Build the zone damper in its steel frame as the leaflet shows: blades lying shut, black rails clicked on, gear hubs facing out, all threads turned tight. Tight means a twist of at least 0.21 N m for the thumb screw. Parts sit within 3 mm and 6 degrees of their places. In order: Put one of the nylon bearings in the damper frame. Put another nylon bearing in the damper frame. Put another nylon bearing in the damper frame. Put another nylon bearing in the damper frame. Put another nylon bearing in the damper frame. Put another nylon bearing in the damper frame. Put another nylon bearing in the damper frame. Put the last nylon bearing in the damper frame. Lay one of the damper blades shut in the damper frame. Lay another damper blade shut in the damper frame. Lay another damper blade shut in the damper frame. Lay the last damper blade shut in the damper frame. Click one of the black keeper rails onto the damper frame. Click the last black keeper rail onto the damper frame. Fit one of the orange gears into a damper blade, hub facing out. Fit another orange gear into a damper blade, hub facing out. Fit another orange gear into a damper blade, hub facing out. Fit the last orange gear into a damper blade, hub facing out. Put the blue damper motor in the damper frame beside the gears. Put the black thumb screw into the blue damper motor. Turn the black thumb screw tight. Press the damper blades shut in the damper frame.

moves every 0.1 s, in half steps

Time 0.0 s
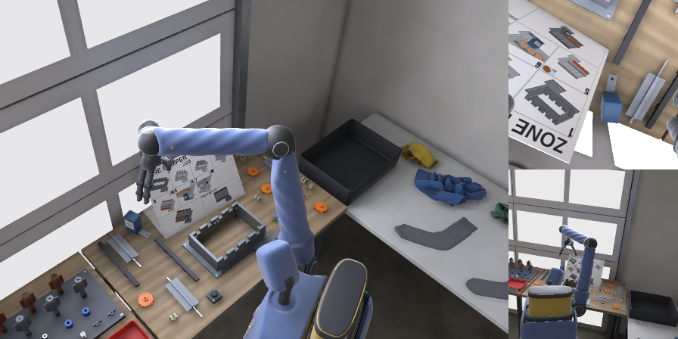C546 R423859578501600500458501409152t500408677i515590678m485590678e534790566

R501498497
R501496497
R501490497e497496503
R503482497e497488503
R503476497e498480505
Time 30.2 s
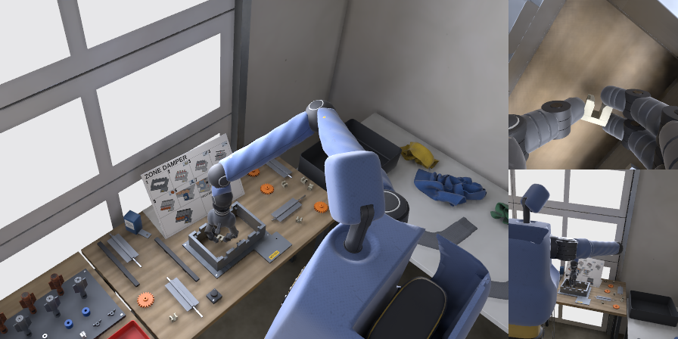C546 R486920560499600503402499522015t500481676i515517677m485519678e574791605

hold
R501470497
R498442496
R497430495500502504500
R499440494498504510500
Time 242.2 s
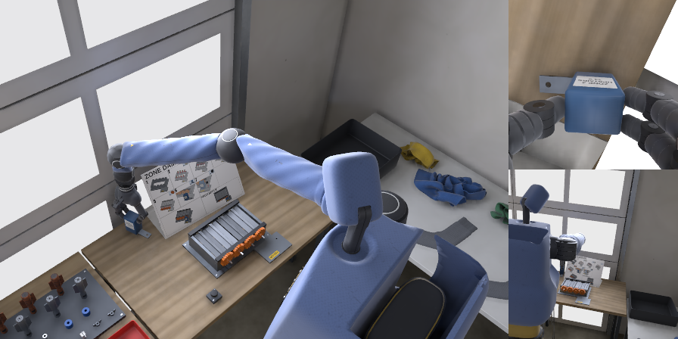C546 R394909575500600500411500546050t500464676i515537678m485537678e497790561

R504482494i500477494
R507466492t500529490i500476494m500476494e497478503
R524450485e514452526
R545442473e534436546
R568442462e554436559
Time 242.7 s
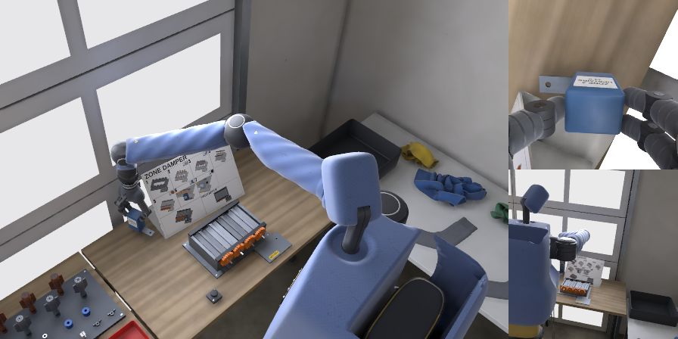C546 R398902572500600501411499546050t500464676i515536678m485536678e503781568

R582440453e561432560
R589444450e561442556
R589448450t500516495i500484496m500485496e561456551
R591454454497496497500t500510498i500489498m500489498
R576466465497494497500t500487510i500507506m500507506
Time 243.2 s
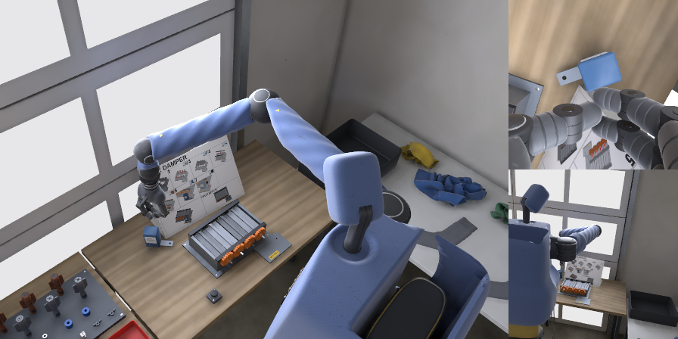C546 R423887560499600501411499545000t500496667i515509672m485509672e521765584

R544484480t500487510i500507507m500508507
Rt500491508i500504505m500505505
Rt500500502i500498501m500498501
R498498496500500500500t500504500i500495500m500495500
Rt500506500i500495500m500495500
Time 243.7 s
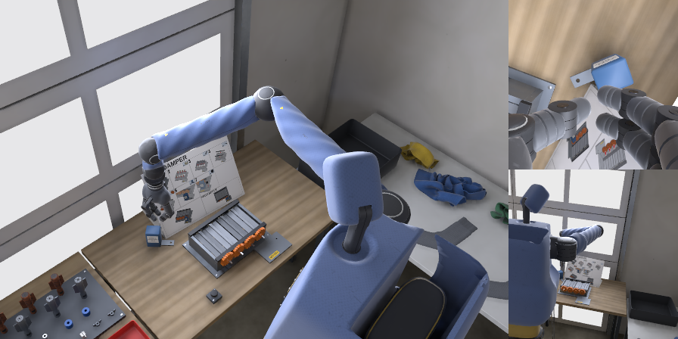C546 R426886559499600500410499544003t500487677i515513678m485513678e525765587

Rt500499500i500502500m500501500
R498502496500492500500t500487500i500511500m500511500
R489510496500482500500t500478500i500520500m500520500
R485514496502478499500t500474500i500525500m500525500
R488512497502482499500t500474500i500527500m500527500
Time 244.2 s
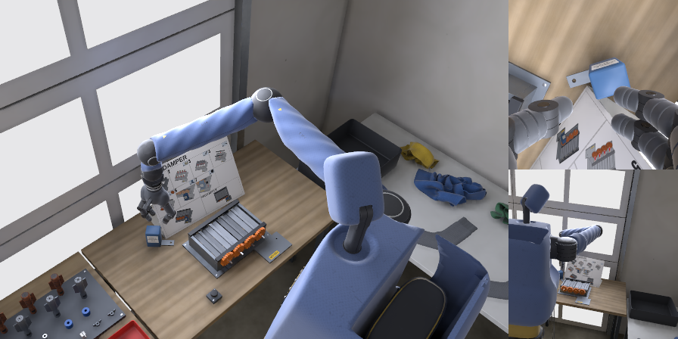C546 R424888558500600500406499533048t500464677i515534678m485534678e523765586

R490512498500484500500t500480500i500521500m500521500
R490512498500482500500
R490512498500482500500
R488512497500482500500
R488512497500482500500t500499500
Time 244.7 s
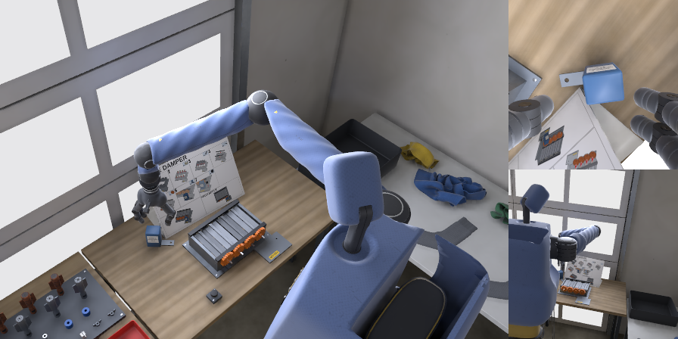C546 R421892559500600500402500518079t500448677i515550678m485551678e520766583

R489512494502482499500i500501500
R491512495502484499500
R491514495500486500500
R493512499501488502500e488502492
R495510498501490502500e488502492
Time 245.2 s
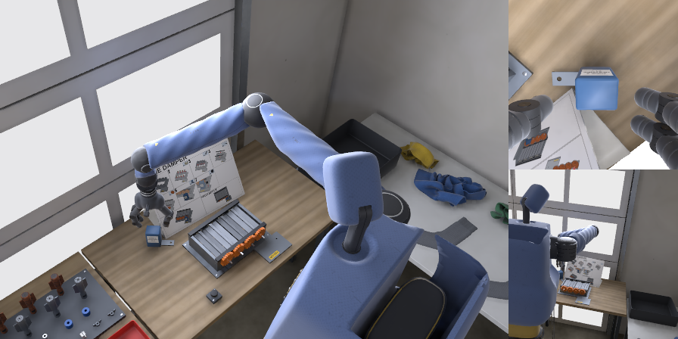C546 R419896558500600500400500504080t500448677i515551678m485551678e517767581

R495506498500492500500
R497510497500494500500
R498510496500494500500
R498504496
R498502496
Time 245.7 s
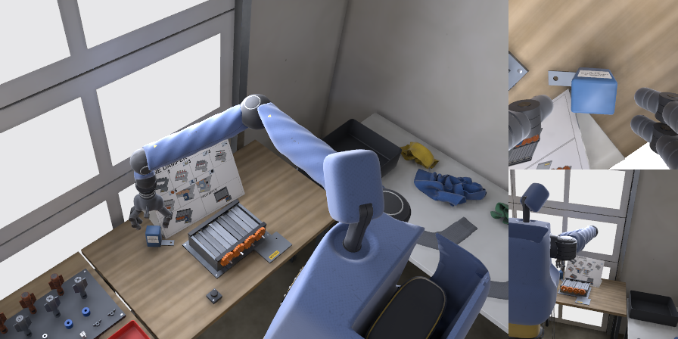C546 R418899558500600500400500500080t500448677i515551678m485551678e515768580

R499504498
hold
R501500497
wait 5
R499496498
hold
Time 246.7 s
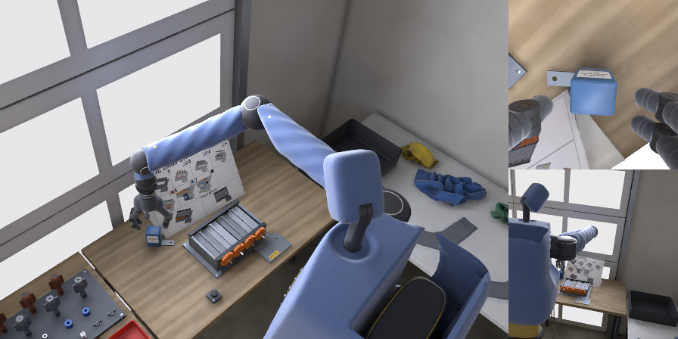C546 R418899559500600500400500500080t500448677i515551678m485551678e515769580

R501496497
hold
hold
R501510497t500505500i500495500m500495500
R501524497503498501500
R503532497t500505500i500495500m500495500
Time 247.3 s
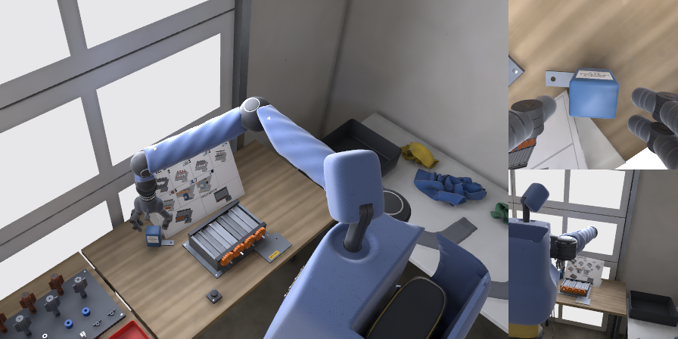C546 R418903559500600500400500499072t500452677i515547678m485547678e515771579

R502532495t500505500i500495500m500495500
R501530497500500500500t500505500i500495500m500495500
R501524497t500505500i500495500m500495500
R501514497t500505500i500495500m500495500
Rt500505500i500495500m500495500
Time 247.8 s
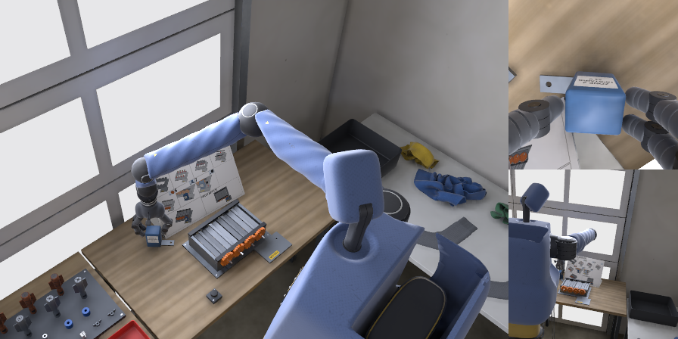C546 R418910559500600500400500499058t500459677i515540678m485540678e514776578

Rt500506500i500494500m500495500
Rt500506500i500494500m500495500
Rt500501500i500499500m500499500
Rt500512497i500491498m500491498
Rt500523493i500482495m500483496
R501494497t500531489i500476493m500477493
R501480497
R505462497i500475493m500476493
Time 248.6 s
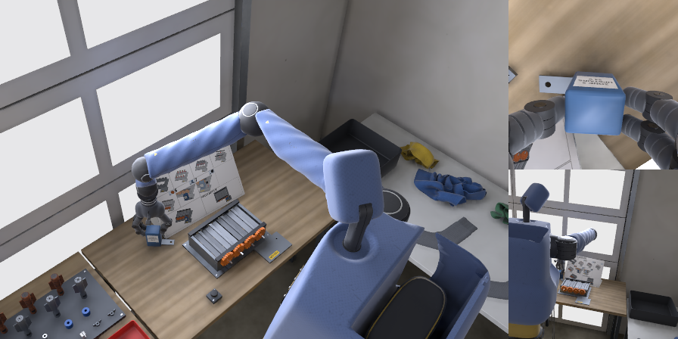C546 R418908559500600500400500499050t500464676i515537678m485536678e514775579

R516440497500498500500
R531424495500494500500
R545410492500492500500e540442530
R557406494499490498500e547436531
R569414492499488498500e554444532
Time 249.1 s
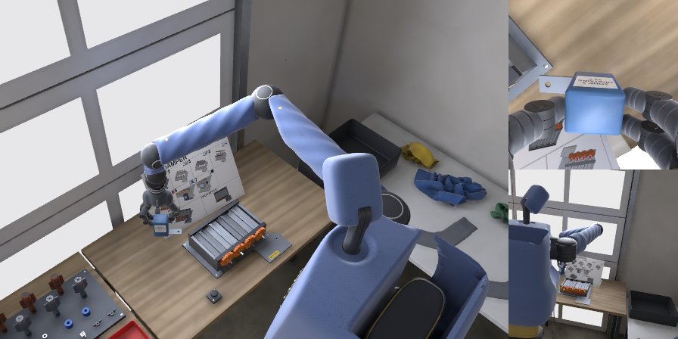C546 R429888558499600501400499492050t500464676i515536678m485536678e524762586

R575428492499486498500
R590456489499484498500
R601478491499480498500
R610490489498480496500e576490535
R613496487498480496500e579488534
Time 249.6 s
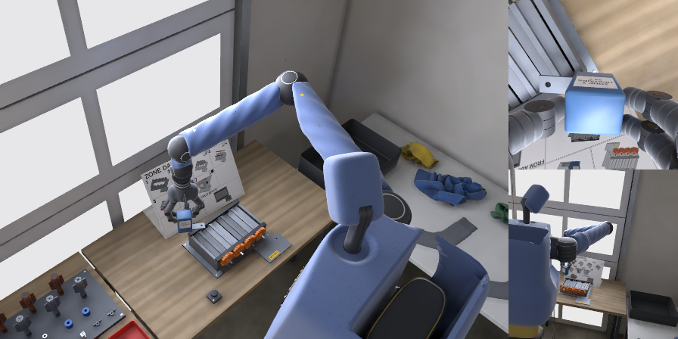C546 R454880556499600500403500477050t500464676i515536678m485536678e544754596

R613496487499478498500e583492532
R613498487499478498500e584498529
R611496488499480498500e585498527
R613498487499480498500e589500525
R614496489499480498500e592500522
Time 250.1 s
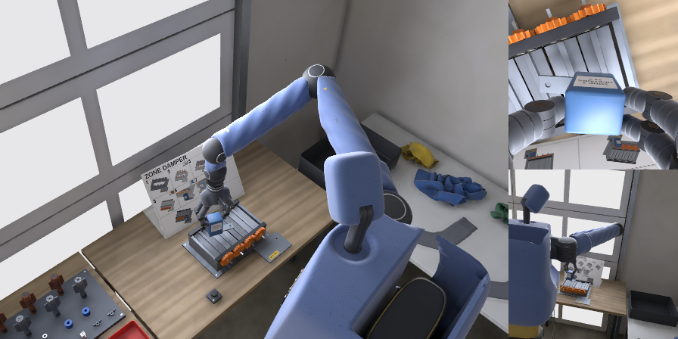C546 R481880554499600500408499460050t500464676i515536678m485536678e567752604

R611496488499480498500e592502519
R613496487499478498500e595504515
R613496487499478498500e598504512
R611498488499480498500e602506510
R611496488499480498500e604506507
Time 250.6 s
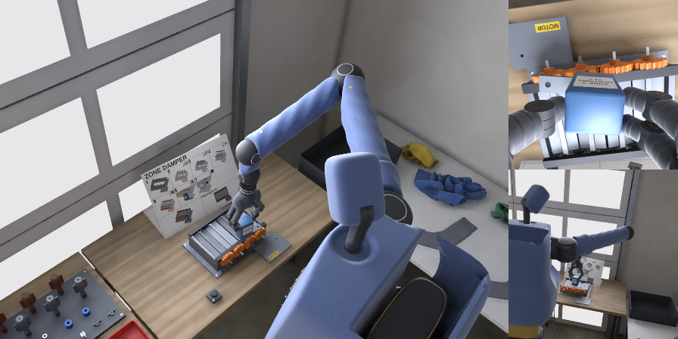C546 R513880552499600500418499442050t500464676i515536678m485536678e592752608

R613496487499480498500
R611500488499480498500
R597512490501482497500
R578530493501486497500
R548558493501492497500e537538498
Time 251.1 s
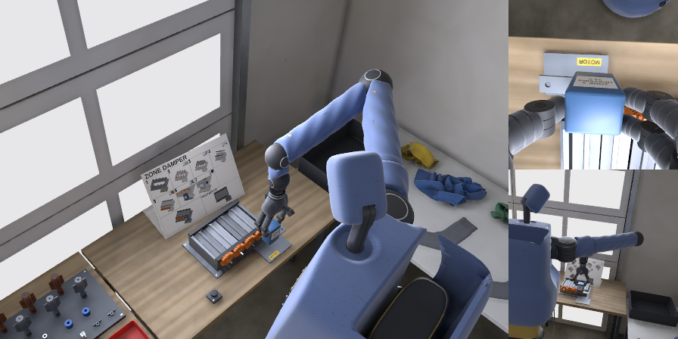C546 R537885550500600500428499430050t500464676i515536678m485536678e616757608

R521578497499496498500e509546500
R501584502e495546503
R494572505
R492550506e504542500
R494532505e516546497
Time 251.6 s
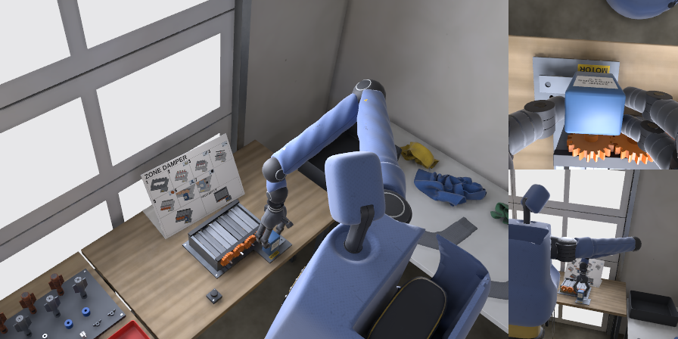C546 R537904552501600499429500429050t500464676i515536678m485536678e614769609

R496512502
hold
R497494499503500501500
hold
hold
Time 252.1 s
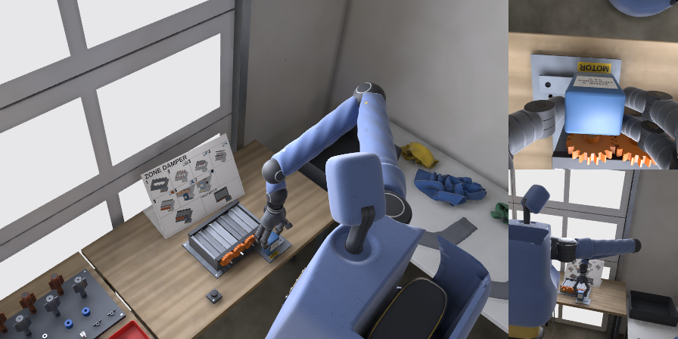C546 R537906552500600500429500429050t500464676i515536678m485536678e614772608

R500500500
R497504503501500502500
R495504504
R493502503499498503500
R491498504
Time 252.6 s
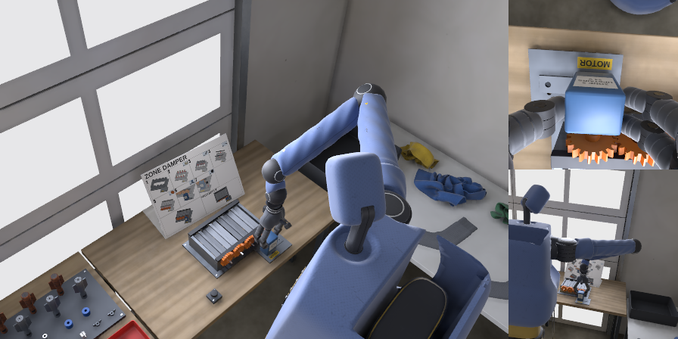C546 R535908554499600499430499429050t500464676i515536678m485536678e615773608

R492496506500500500500
R490496507
R490496507
R492496506
R495496504
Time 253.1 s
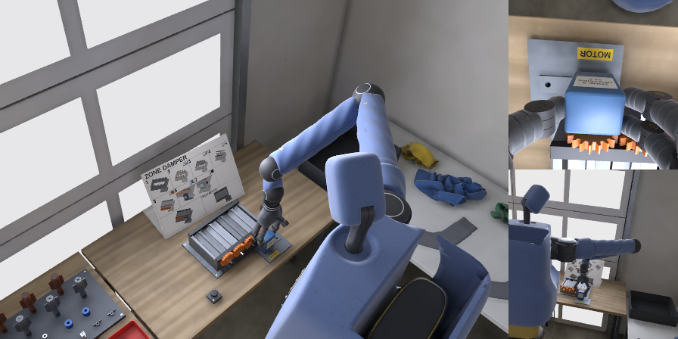C546 R533908556499600499430499429050t500464676i515536678m485536678e614773608

hold
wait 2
Rt500524493i500480495m500481496
Rt500509498i500492499m500493499
R500492496t500499500i500501500m500501500
R500486496t500498500i500502500m500502500
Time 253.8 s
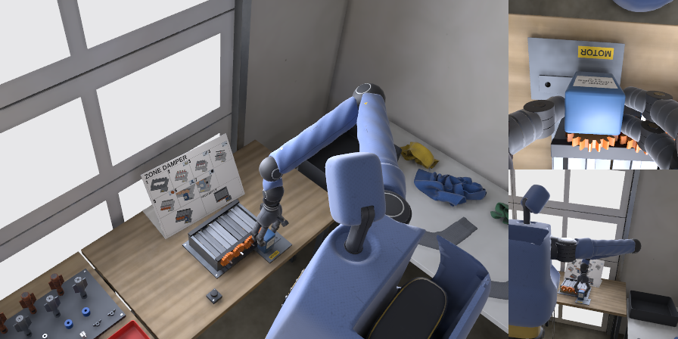C546 R533908556499600499430499429051t500463677i515537678m485537678e614773608

R498468496t500498500i500503500m500503500
R499450498t500497500i500504500m500504500
R499450498t500494500i500504500m500504500
R500464496t500495500
R498478496m500501500
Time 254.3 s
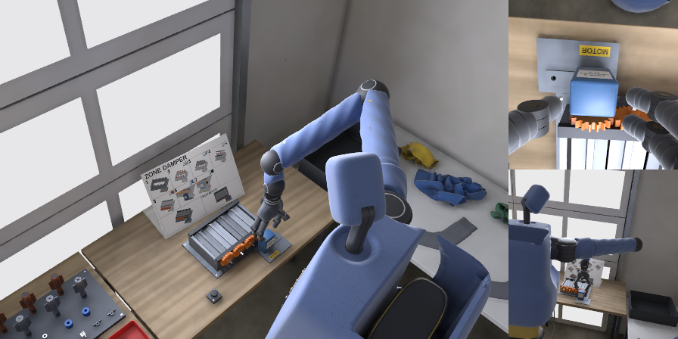C546 R533898556499600500430499429063t500457677i515542678m485542678e617769608

Re503492501
hold
hold
R472498462500474500500t500504500i500495500m500496500
R441498430500446500500t500507500i500493500m500494500
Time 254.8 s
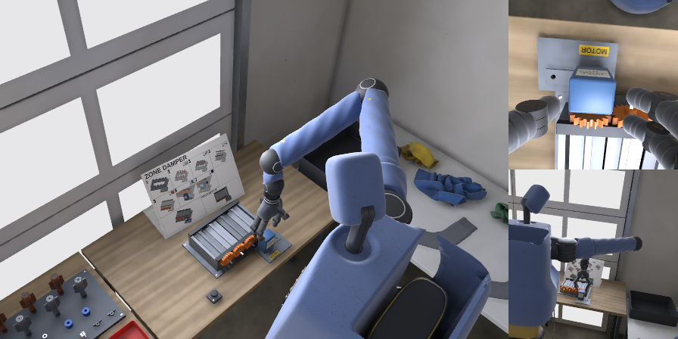C546 R532897556499600499431499428064t500456677i515543678m485542678e613768609

R423498414502434499500t500508499i500494499m500494499e363498504
R422496413502434499500t500503500i500497500m500497500
R427496413500434500500t500505500i500495500m500495500
R431498413500436500500i500495500e376508485
R432496415500436500500t500504499i500496499
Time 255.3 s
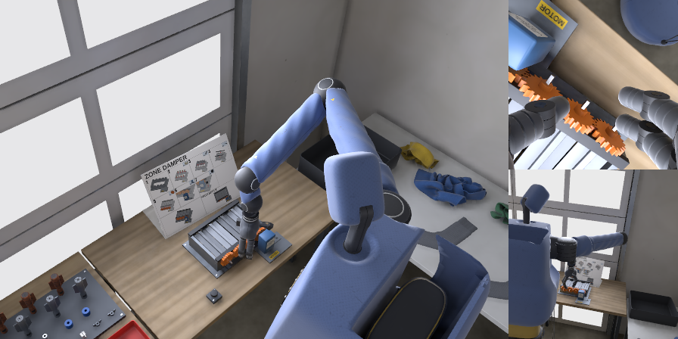C546 R512897533500600500488500401045t500466676i515533678m485534678e576768607

R429498414500436500500t500515496i500488497m500488497
R428506416498436501500t500504499i500497499m500497499e381506467
R429516418498438501500t500497502i500502501m500501501
R433528423500442500500
R437542426500444500500t500495501
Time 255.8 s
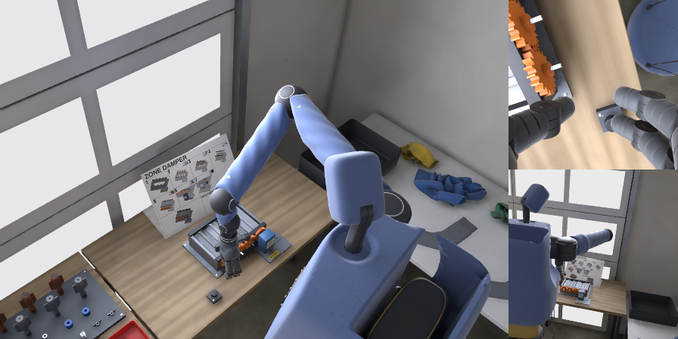C546 R494901512501600500543499410039t500469677i515530678m485530678e542771596

R445548433501450502500e415540455
R453548442499458503500e433536460
R468540460499470503500
R480530476498482501500
R493516490
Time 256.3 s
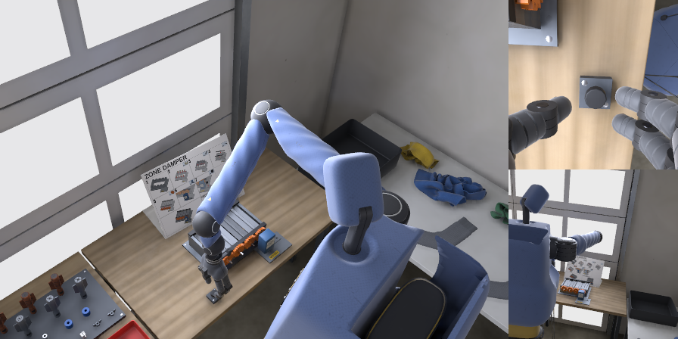C546 R483912500501600500570499429042t500467676i515531678m485531678e525779586

hold
R501498497501500502500
hold
hold
R500514496t500504500i500496500m500495500
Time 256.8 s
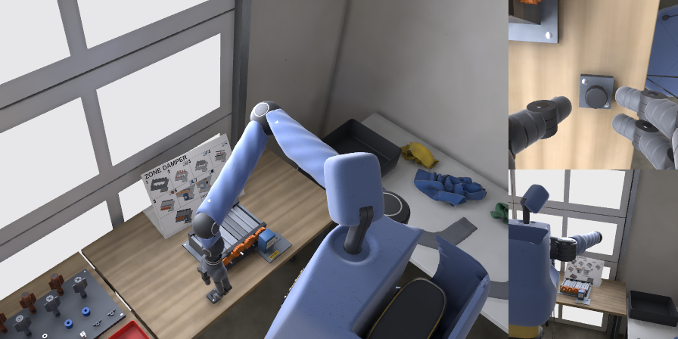C546 R483913499501600500571499430042t500467676i515531678m485531678e525780586

R503532497i500495500
R503538497t500504500i500495500m500495500
R501532497t500504500i500495500m500495500
R501518497t500504500i500495500m500495500
Rt500504500i500495500m500495500
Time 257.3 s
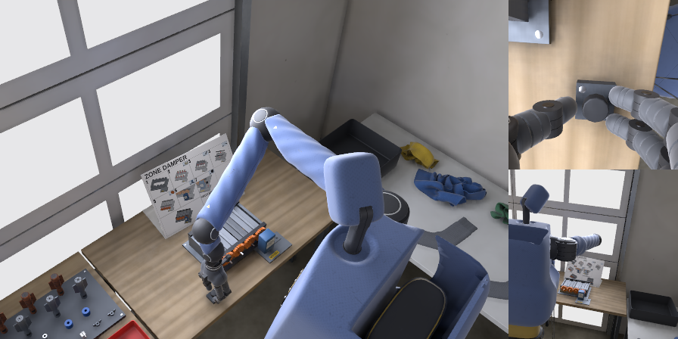C546 R483921499501600500571499430028t500473676i515524678m485523678e525786585

Rt500504500i500495500m500495500
Rt500504500i500495500m500495500
Rt500504500i500495500m500494500
Rt500504500i500495500m500499500
Rt500499500i500495500
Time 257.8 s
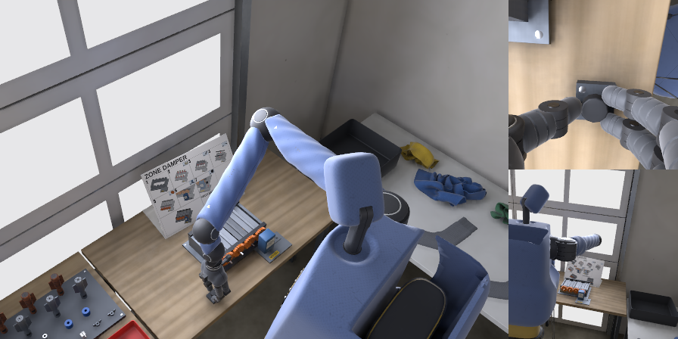C546 R483921499501600500571499430018t500478677i515518678m485519679e525786585

Rt500505499i500497499m500494498
Rt500509496i500494497m500490496
Rt500511496i500493497
R502484499t500511496m500490497
R508470503i500493497
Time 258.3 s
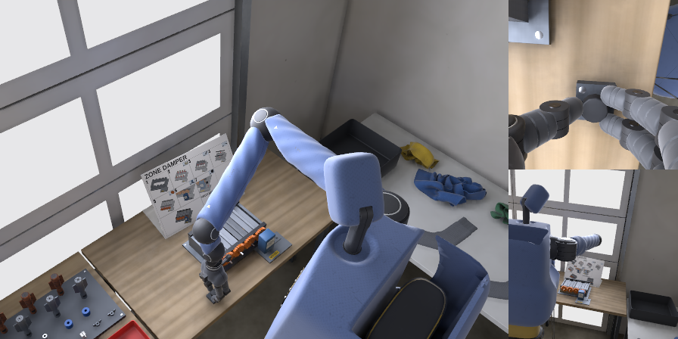C546 R483920499501600500571499430016t500479676i515517678m485518678e525786585

R525458515e527464521
R543456531t500511496i500491497m500489496
R562454548t500510497i500493498m500491497
R579456561t500511496i500492497m500490496
R586456566t500510497i500493498m500491497e614458555
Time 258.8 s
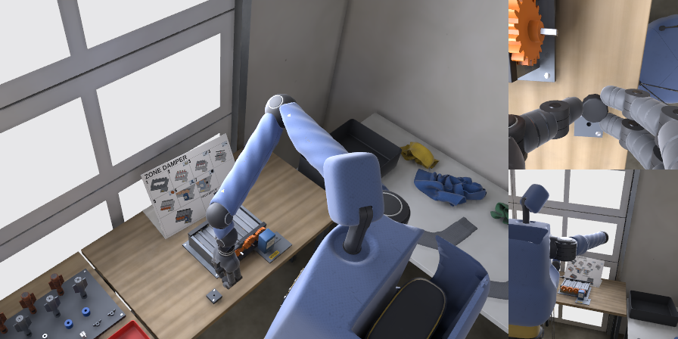C546 R496910510500600500571500430016t500479676i515516678m485517678e540776595

R585458564t500511496i500492497m500490496
R582458563t500513495i500491496m500488496
R582458563t500514494i500489496
R582464568i500490496e637464534
R584472571
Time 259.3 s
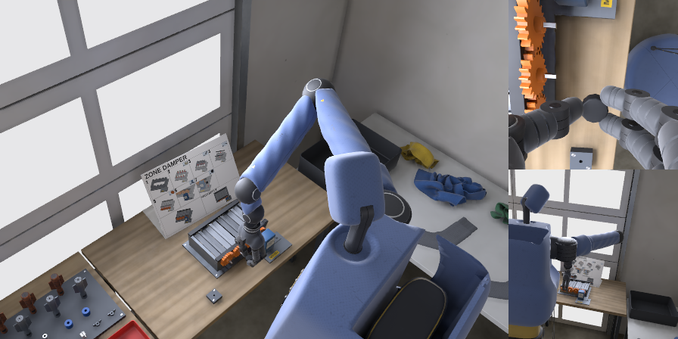C546 R517900527500600499571500430015t500479676i515516678m485517678e573766606

R585482575t500512496i500491497m500489496
R584490576t500509497i500493498m500491497
R584494578e659494501
R584496578e655496492
R579498576t500511496i500492497m500490496e654500484
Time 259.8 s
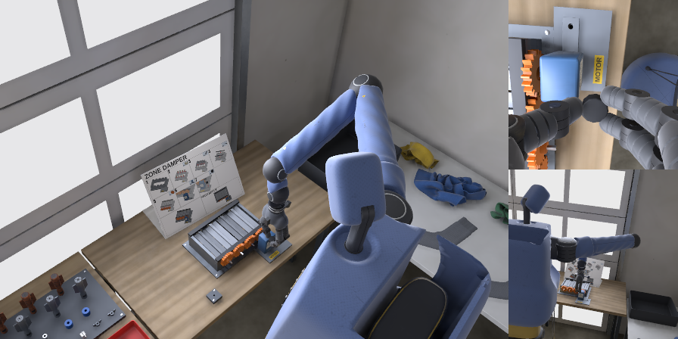C546 R537897546500600499571499430016t500479676i515516678m485517679e614764608

R569504574t500512496i500491497m500489496
R544524568t500513495i500490496m500488495e602530482
R514546559t500514495i500489496m500487495
R486568546
R470574536t500513495i500491496m500489496
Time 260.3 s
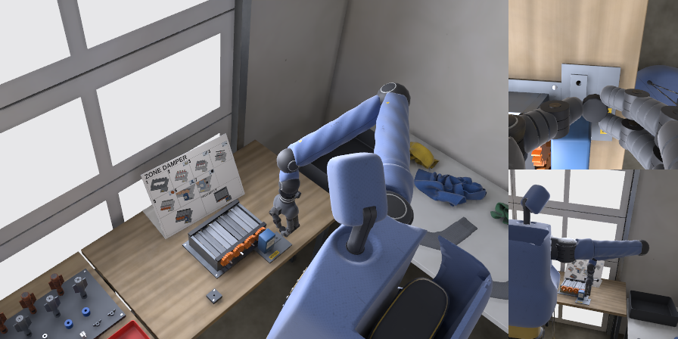C546 R547906565500600499571499430015t500479676i515516678m485517678e633769606

R475564523t500514495i500490496m500488496
R485542511
R496520500
hold
R501498497t500510497i500493498m500491497
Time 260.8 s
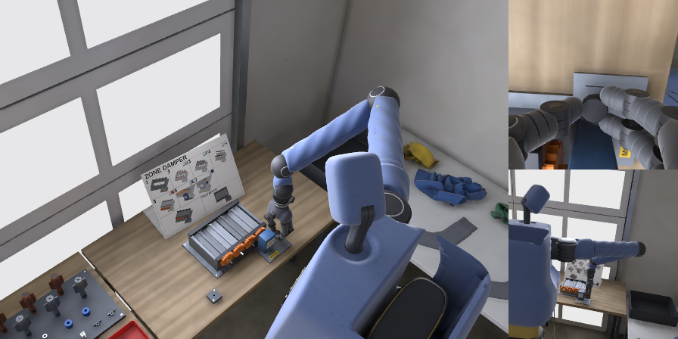C546 R544917568501600499571499430015t500479676i515516678m485517678e628774606

hold
hold
Ri500493497
R498496496
R497496497
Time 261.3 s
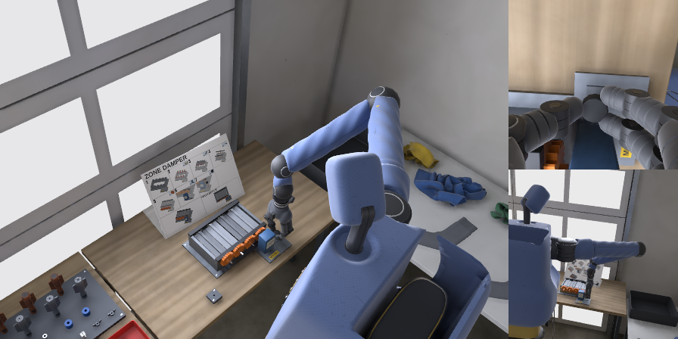C546 R544917568500600499571499430016t500479677i515516678m485517679e627774607

hold
hold
hold
R503502497502500499500
R506506495e514520496
R506508493504500500500e518526496
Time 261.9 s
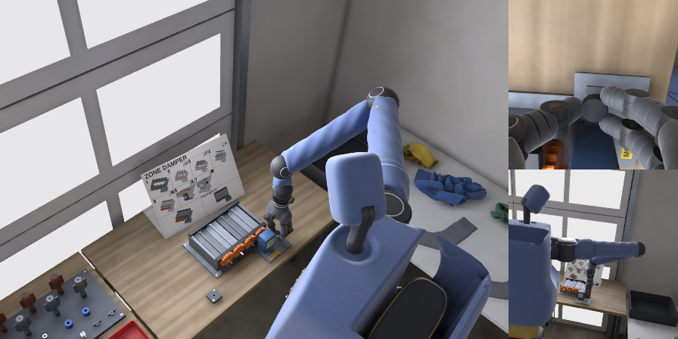C546 R544918568501600500571499430016t500479677i515516678m485517679e627776606

R506510495e515524495
R503510497
R501508497500504500500
R500508496500514500500
R501506497500526500500t500511496
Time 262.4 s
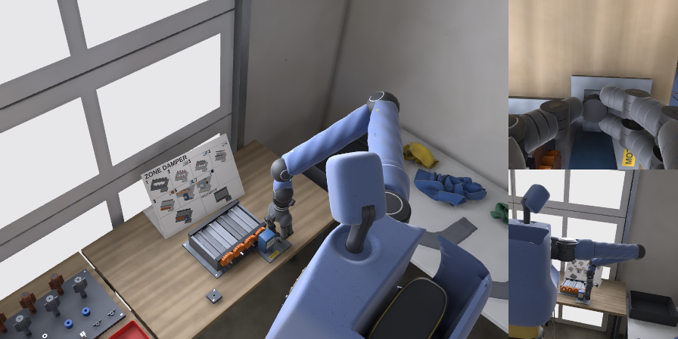C546 R544921568501600501568500427015t500479677i515516677m485517679e628779606

R501502497500536500500t500512495i500492498m500489496
R501502497500540500500t500514494i500491497m500488495
R501502497502526499500m500487495
hold
R501502497500502500500
